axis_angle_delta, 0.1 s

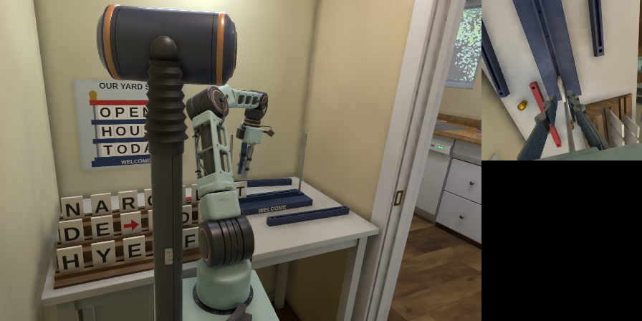R 527 -181 168, -2 14 -99, -99 -14 0, 24. Base. Camera -584 154 572, 92 -27 -30, -26 -96 6

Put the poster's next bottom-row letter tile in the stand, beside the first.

position: -2.2 -0.3 5.4; rotation: -0.82 0.57 0.00 0.3
